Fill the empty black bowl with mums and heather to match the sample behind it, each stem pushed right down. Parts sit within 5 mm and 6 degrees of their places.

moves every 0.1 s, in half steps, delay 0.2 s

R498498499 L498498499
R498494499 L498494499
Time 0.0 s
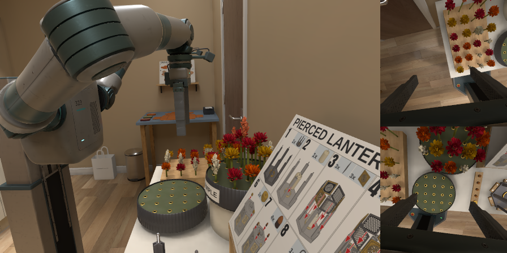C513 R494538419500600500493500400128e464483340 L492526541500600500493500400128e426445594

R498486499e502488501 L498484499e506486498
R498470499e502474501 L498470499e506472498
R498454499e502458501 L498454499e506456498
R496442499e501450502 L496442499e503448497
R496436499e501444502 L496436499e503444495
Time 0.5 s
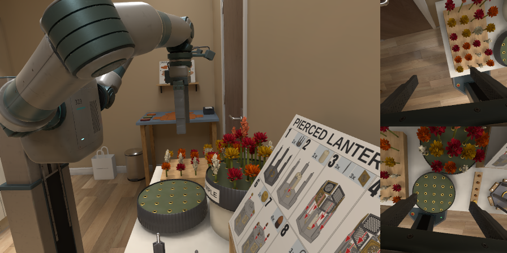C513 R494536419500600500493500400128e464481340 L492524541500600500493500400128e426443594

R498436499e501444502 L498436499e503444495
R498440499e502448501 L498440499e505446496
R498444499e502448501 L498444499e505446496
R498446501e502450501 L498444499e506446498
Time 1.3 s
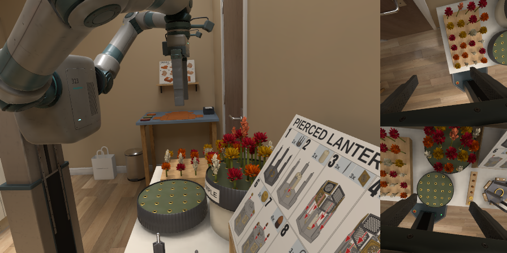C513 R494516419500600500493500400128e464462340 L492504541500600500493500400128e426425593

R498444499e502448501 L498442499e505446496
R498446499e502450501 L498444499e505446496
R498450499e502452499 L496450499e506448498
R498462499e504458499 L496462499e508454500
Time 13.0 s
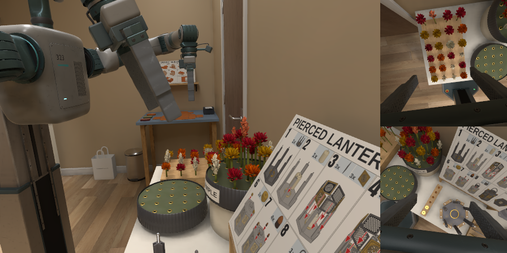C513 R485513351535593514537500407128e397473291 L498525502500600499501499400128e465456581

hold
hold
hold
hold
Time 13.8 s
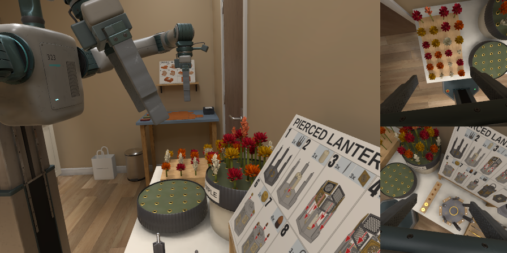C513 R482513349536592514537500407128e395473289 L495524500500600500501500400128e464456579

hold
hold
hold
L498512499499508498460
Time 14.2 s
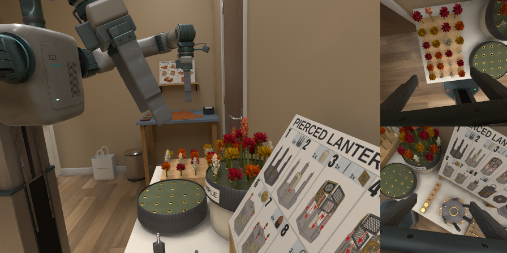C513 R484514350535593514537500407128e395473289 L497525500500600500501500400128e464456579

L501528498499516496460
L505548496496526495460
L505558494496532493464
L504564493495536491500
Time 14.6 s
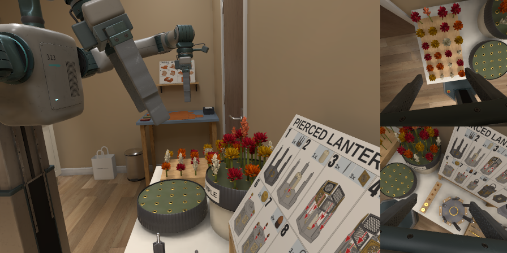C513 R483514349535593514537500407128e395473289 L496527500501600500497500400090e464457579

L502564491495538491500
L503564489495540491500
L503566489495540491500
L504568491495540491500e503538503
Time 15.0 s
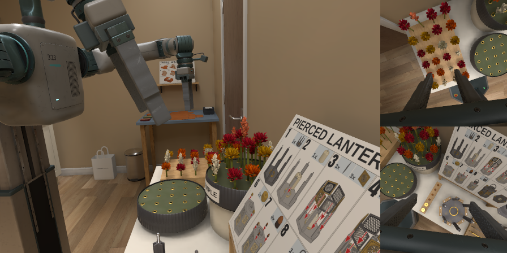C513 R483514349535593514537500407128e395473289 L498537498505600497478498403054e465464580

L504568491495538491500
R499498502 L504566491495538491500
L503566489495538491500
L504566491495538491500
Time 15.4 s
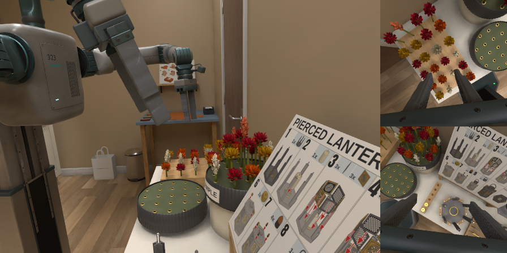C513 R483514349535593514537500407128e395473289 L499547496508599494458498409054e465470581

L504566491495538491500
L504564491495538491500
L502558491495536491500
L502548491496530493500e500528500
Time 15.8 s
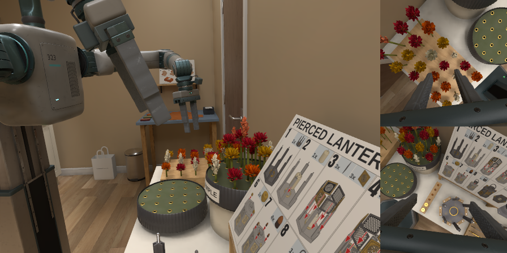C513 R483514349535593514537500407128e395473289 L499559495511599489439498421054e466477581

L500538494498522494500e502516499
L499522498499514496500
hold
hold
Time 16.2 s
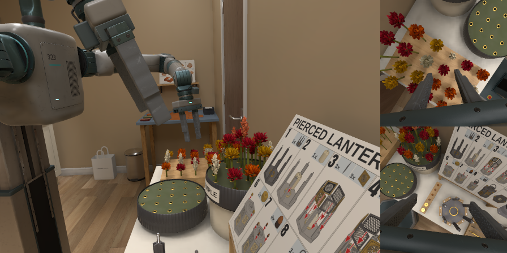C513 R484514349535593514537500407128e395473289 L500569493512598485424499435054e465482581

hold
L499526502
L501554502
L501576502
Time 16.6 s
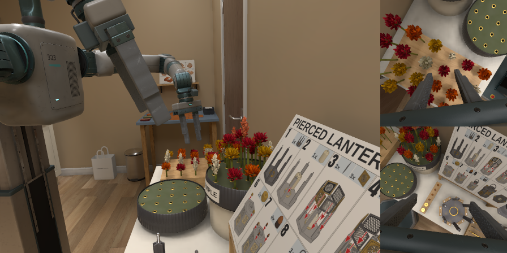C513 R483514349535593514537500407128e395473289 L500571493513598484421500438054e465483581

L500580500
L498580501
L496578501
L497566503e503538489
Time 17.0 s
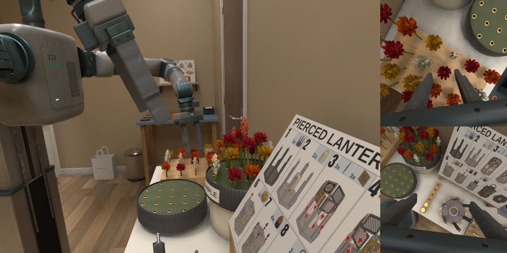C513 R484514349535593514537500407128e395473289 L501581493513598484421500438054e466489580

L499550502e504524491
L499528502
L498512501
hold
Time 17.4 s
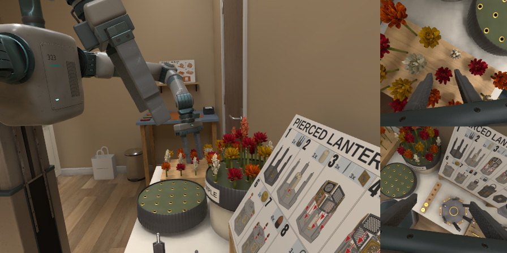C513 R483514349535593514537500407128e395473289 L501594493513598484421500438054e467496578

L498498501499500498480
hold
hold
hold
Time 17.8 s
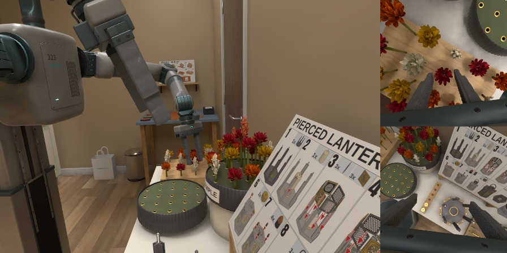C513 R483514349535593514537500407128e395473289 L501595493513598484421500438039e467497578

L499494502
L499470502500500500493
L498440501
L498404499500500500504
L494380495e500434508
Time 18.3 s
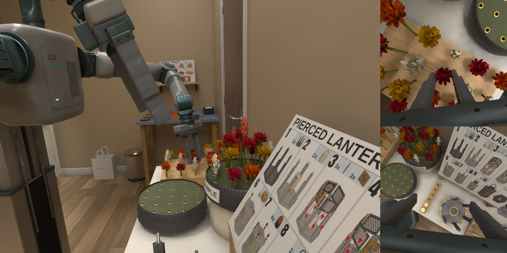C513 R484514349535593514537500407128e395473289 L501595493513598484421501438039e466496579

L488372479e509430495
L478378454e522432477
L466398426
L460422403
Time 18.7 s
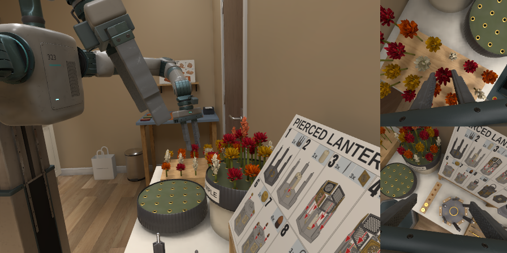C513 R483514349535593514537500407128e395473289 L500576491514598484421501438039e466486580

L455458386
L450490377
L449512373e563514380
L447520374e556518371
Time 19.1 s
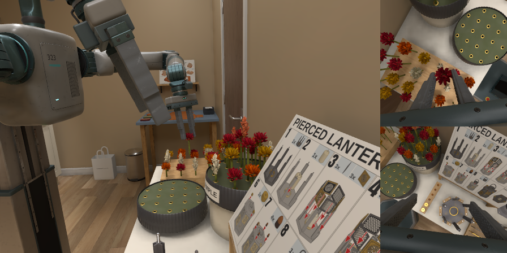C513 R483514349535593514537500407128e395473289 L494562477514598484421501438039e474479570

L447522374e550522371
L447522374e542528365
L446524372e535530361
L446524372e526532361
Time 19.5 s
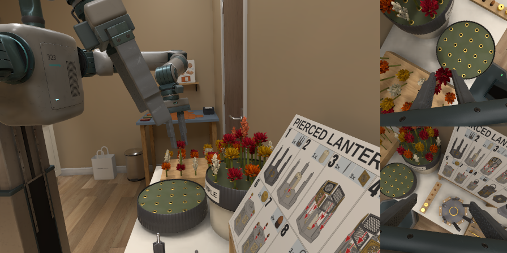C513 R484514349535593514537500407128e395473289 L486565455513598485421501438039e484481549

L449524373e518530360
L449522373e509528358
L450522377
L452520385
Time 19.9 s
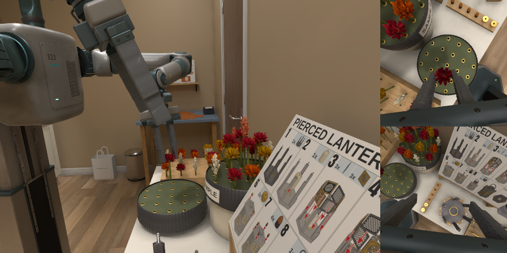C513 R484514349535593514537500407128e395473289 L478569433513598484421501438039e489486524

L458516404
L468512426
L481506457
L491502482
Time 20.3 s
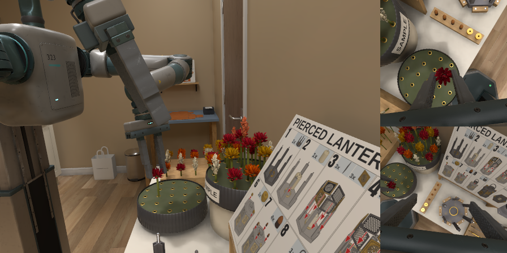C513 R483514349535593514537500407128e395473289 L470573413513598485421501438039e489491502

L495498497
hold
hold
hold
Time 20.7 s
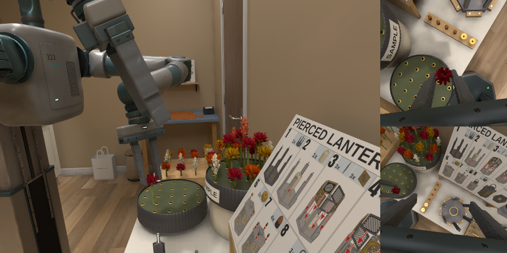C513 R483514349535593514537500407128e396473289 L468574407513598484421501438039e488492497

L498514501
L497528503
L497538503
L497538505
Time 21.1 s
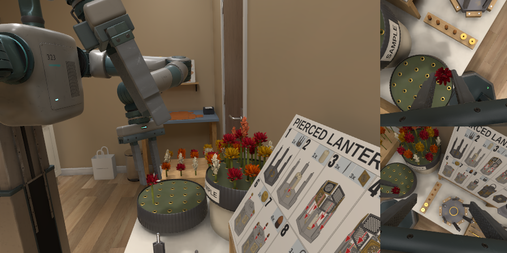C513 R483514349535593514537500407128e395473289 L468574407513598484421501438039e488493496

L499546502e496530499
L499556502e495532497
L499556502
L498548501
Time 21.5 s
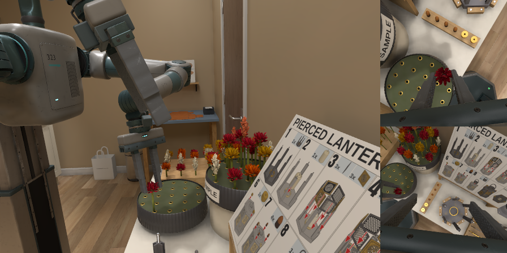C513 R484514349535593514537500407128e396473289 L468581407513598484421501438039e487497496

L496530501
hold
hold
hold
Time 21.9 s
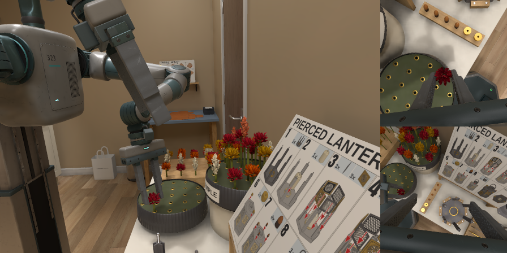C513 R484514349535593514537500407128e396473289 L468590407513598484421501438039e486502496

hold
L497500503498500501511
hold
L499500502
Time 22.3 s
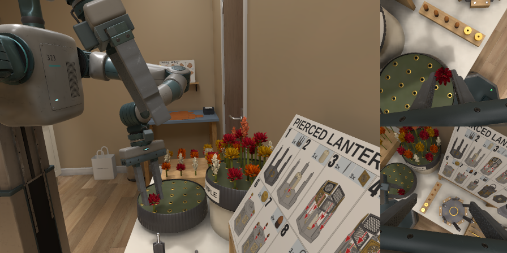C513 R483514349535593514537500407128e396473289 L468590407514598484421501438039e486503496

hold
L499484504
L500458508500498500500
L505432524500494500500
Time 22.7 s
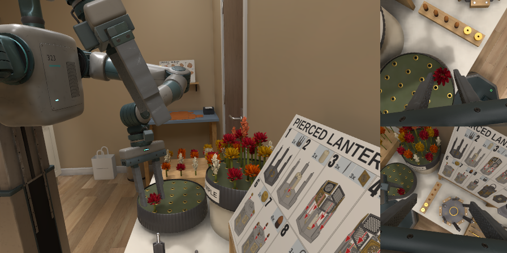C513 R484514349535593514537500407128e396473289 L468590407514598483421500438050e486503496

L511418551500484500500
L518428582500474500500
L524456612500466500500e511468597
L531484628501460502504e505484611
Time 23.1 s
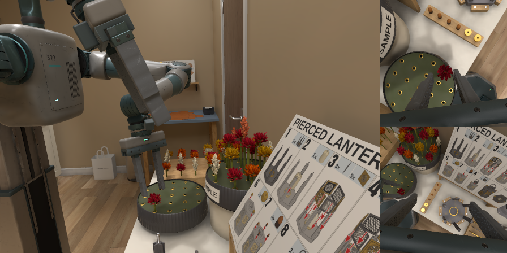C513 R483514349535593514537500407128e396473289 L469582411514598484424500436050e487498500

L533500636501458502500
L534506638501456502500
L531506637500456500500
L532506639502456499500e479500623
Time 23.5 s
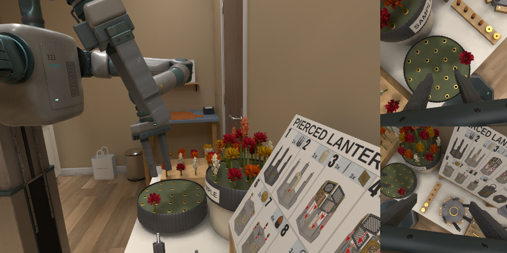C513 R483514349535593514537500407128e396473289 L474577430517598487439500421054e489494518

L530506639502456499500e473498622
L531506637500456500500e466496620
L530506633500458500500
L526506618500462500500
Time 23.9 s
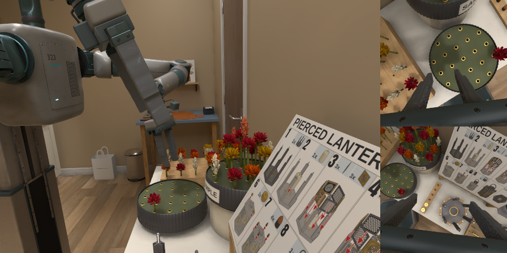C513 R483514349535593514537500407128e395473289 L479578450519598491459500409054e485494540

L521504596500470500500
L513502565502480499500
L506500536
hold
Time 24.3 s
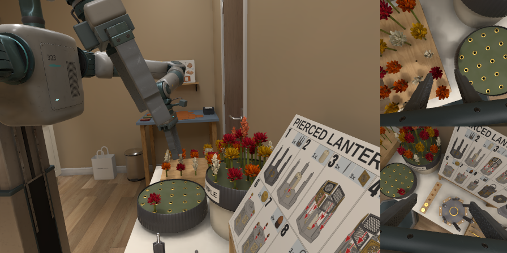C513 R483514349535593514537500407128e395473289 L484579474521598496483499401054e479495559

L499498504500498500500
hold
L499498502
hold
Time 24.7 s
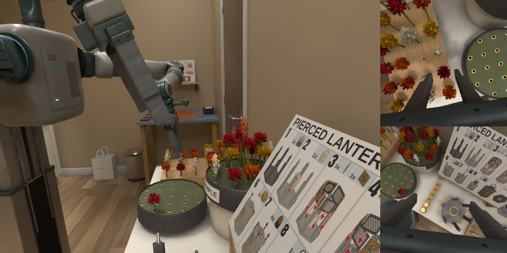C513 R483514349535593514537500407128e395473289 L485579478521598497488500401054e477495562

hold
L499524502
L499548502
L497568503e496540493
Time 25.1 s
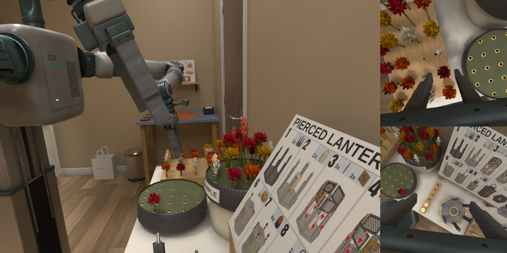C513 R483514349535593514537500407128e395473289 L485579478521598497488500401054e477495562

L499570502
L499562502
L497548503
L499526502
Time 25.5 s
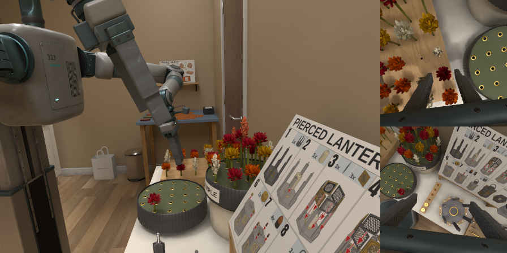C513 R484514349535593514537500407128e395473289 L486589478521598497488500401054e476500562

L497512503
hold
L496500501500500500480
L498498501
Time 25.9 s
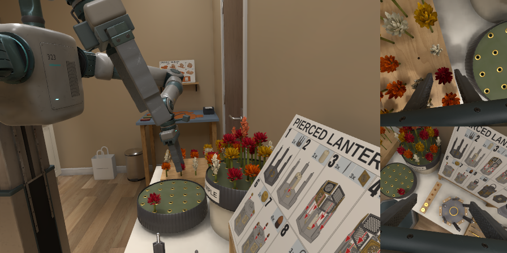C513 R483514349535593514537500407128e395473289 L485595478521598497488500401054e475505561

hold
hold
L499494502
L499470502500500500493
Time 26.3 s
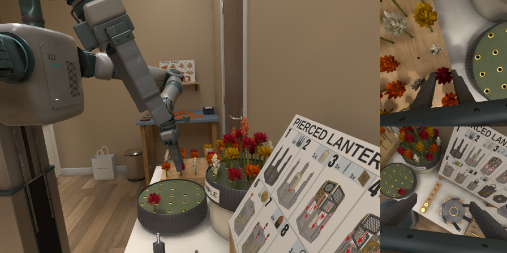C513 R483514349535593514537500407128e395473289 L485595478521598497488500401039e476505561

L499440502
L498406501500500500504e510438507
L500386494e514426498
L508396464e527430469
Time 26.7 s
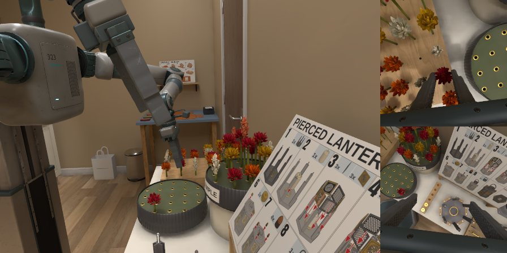C513 R484514349535593514537500407128e395473289 L485589478521598497488500401038e476502562

L519422428
L526458397
L533482378
L536498371e539504368
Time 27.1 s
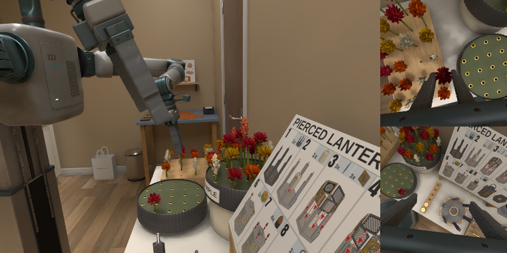C513 R483514349535593514537500407128e395473289 L487573471521598497488500401039e480491558

L535502369
L535502369
L535502369
L534502374
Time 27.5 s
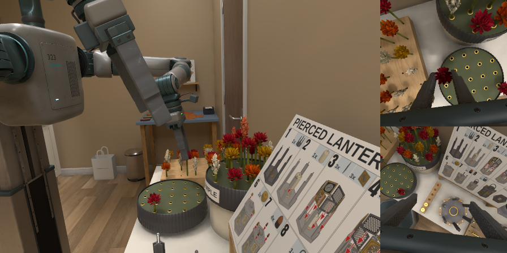C513 R484514349535593514537500407128e395473289 L493573452520598498488501401039e487491536

L534502380e503510382
L527502399e500502398
L521502423e497504424
L512500455e497500455
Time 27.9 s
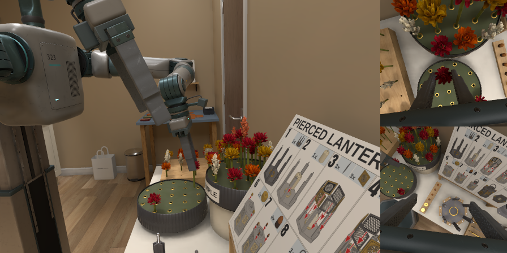C513 R483514349535593514537500407128e395473289 L499573430520598498488501401039e489493515

L505498482498502499500e498504480
hold
hold
hold
